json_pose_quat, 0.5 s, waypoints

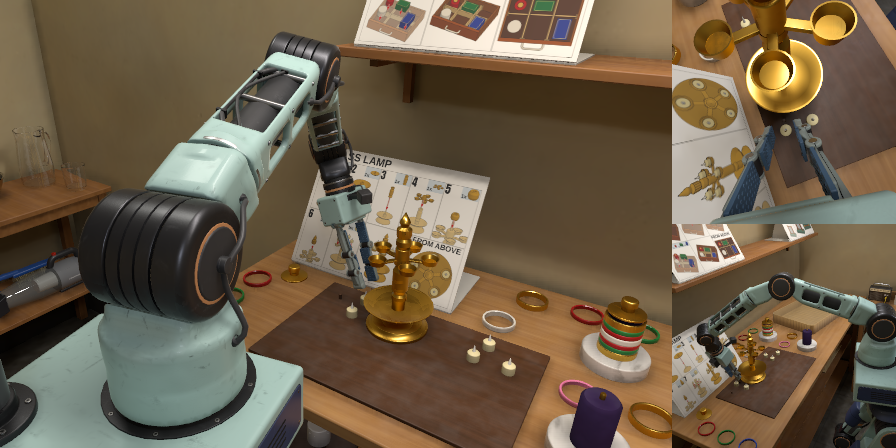R 624 -16 76, -14 -37 -92, -94 34 1, 35. Base. Camera -314 -284 624, 86 31 -41, 35 -94 2
{"arm": {"position": [0.624, -0.016, 0.076], "rotation": [0.168, 0.562, -0.802, 0.113], "gripper": 0.035}, "base": [0.000, 0.000, 0.000]}

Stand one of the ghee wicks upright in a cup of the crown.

{"arm": {"position": [0.622, -0.020, 0.071], "rotation": [0.167, 0.564, -0.800, 0.115]}}
